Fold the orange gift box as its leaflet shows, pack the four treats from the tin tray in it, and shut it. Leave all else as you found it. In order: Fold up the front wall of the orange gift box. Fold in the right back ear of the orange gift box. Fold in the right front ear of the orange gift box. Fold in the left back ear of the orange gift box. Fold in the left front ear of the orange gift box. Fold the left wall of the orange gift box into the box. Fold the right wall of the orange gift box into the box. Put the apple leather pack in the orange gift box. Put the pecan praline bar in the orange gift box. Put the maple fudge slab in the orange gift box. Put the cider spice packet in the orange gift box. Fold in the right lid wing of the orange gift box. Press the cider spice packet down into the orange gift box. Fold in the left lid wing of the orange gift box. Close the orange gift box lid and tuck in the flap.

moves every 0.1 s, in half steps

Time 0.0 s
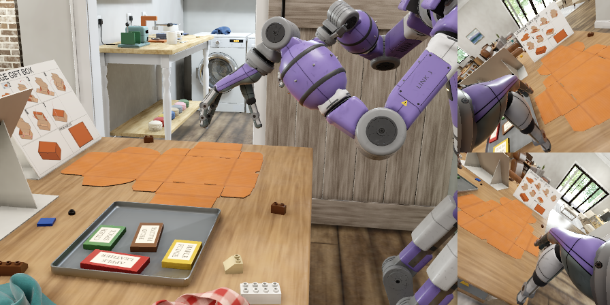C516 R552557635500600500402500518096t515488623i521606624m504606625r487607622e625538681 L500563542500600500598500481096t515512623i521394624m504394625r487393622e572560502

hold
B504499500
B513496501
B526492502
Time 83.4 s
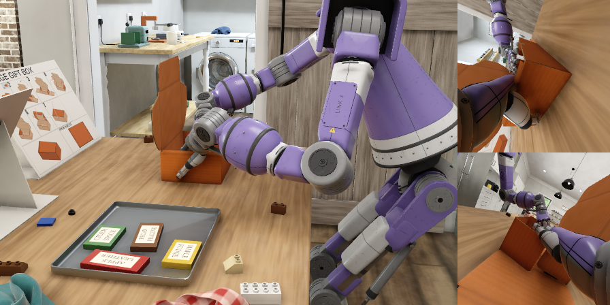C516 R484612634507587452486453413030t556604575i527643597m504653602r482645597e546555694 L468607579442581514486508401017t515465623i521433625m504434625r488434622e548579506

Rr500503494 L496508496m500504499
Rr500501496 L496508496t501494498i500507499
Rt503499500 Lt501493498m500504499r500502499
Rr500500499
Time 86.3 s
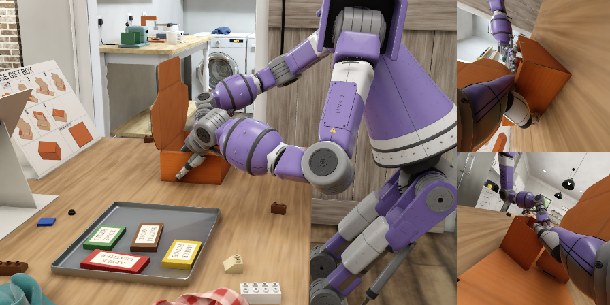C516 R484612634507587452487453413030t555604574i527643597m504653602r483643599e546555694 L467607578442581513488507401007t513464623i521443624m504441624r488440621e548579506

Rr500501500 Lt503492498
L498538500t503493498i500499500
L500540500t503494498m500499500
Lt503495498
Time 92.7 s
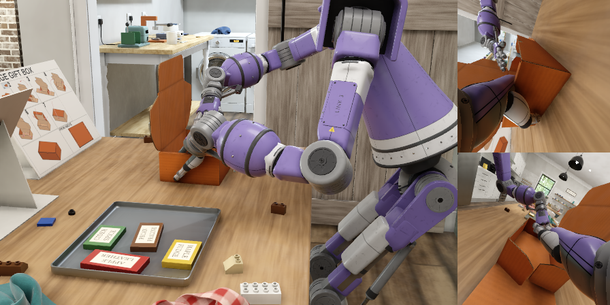C516 R488598634505596471478473406029t555604574i527643597m504653602r482645597e550542704 L467608578442580517483509402005t513466624i521447625m504445625r488443621e547579506

R502476502524508496500t501500500
R502478500526508496500
R502478498526506496500
R502476498526506496500e482464501
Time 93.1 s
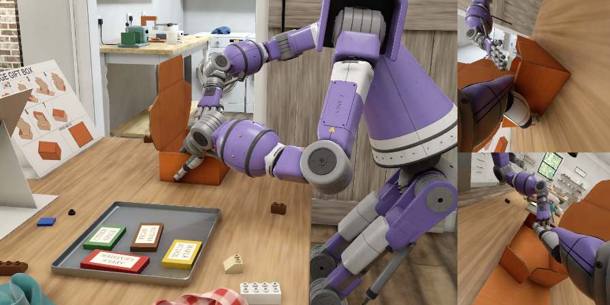C516 R489593635506599489473492404030t556604574i527643597m504653602r482645598e548535706 L467608578442580517483509402005t513466624i521447625m504445625r488443621e547579506

R502478496526506496500t501500500
R502478494524506496500
R501478492524506496500t499500500
R502480494524506496500t497501501
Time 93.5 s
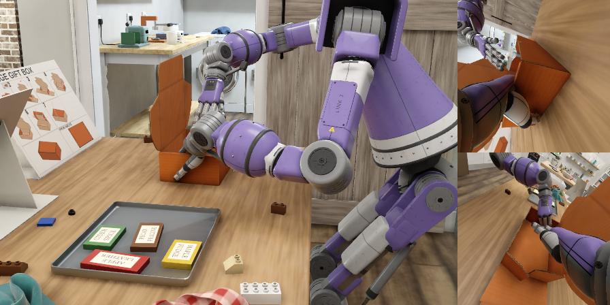C516 R490588635509599507468510406030t557603574i527643597m504653602r482645598e544529705 L467608578442580517483509402005t513466624i521447625m504445625r488443621e547579506

R501482492526506496500
R501488490526506496500t495502500
R499492488526506496500t497501500
R499498490524506496500t501500500
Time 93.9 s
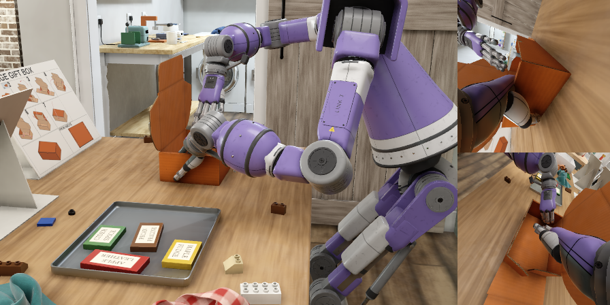C516 R491585633512597523464526410029t553605574i527643597m504653602r482645598e538525702 L467608578442580517483509402005t513466624i521447625m504445625r488443621e547579506

R501532492518504497500
R500570494510502497500e485522483
R498584498e491530485
R496576500t501500500e499530492
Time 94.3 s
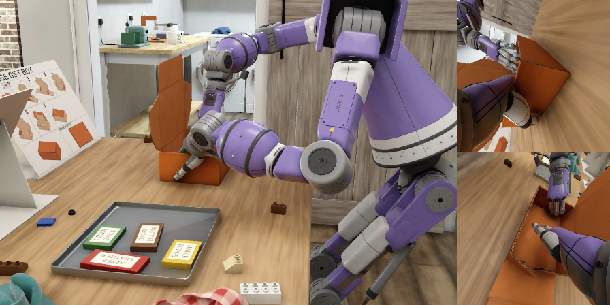C516 R492598633514594532463535414030t556604574i527643597m504653602r482645598e534529698 L467608578442580517483509402005t513466624i521447625m504445625r488443621e547579506

R498564502
R502556506t499500500
R503542514t501500500
R505530518t499500500
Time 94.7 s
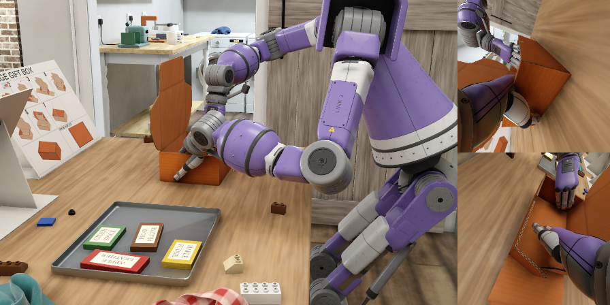C516 R492607634513595530463533413032t556604574i527643597m505657597r482645598e535534698 L467608578442580516483508402005t513466624i521447625m504445625r488443621e547579506

R505526516
R503524512506500498500m499496505r500501499
R503520510m499495507r500501499
Rt501500500m498493510
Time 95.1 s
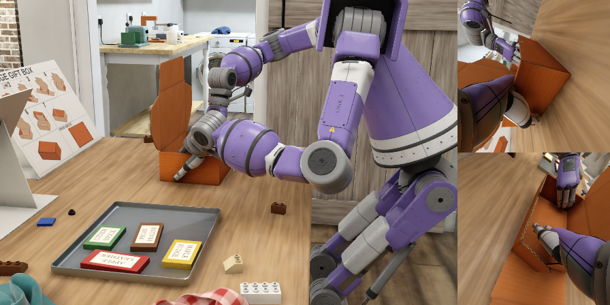C516 R493609636511595528462530412034t555604574i527645595m505661591r482647595e538535700 L467608578442580516483508402005t513466624i521447625m504445625r488443621e547579506

Rm498491512r500499501
Ri500498502m498490513r500498502
Ri500498503m498489514r500499501 Lt503490497i500505498m500503499
Rm498488515r500498502 L500528498t501496499i500502499m500501499
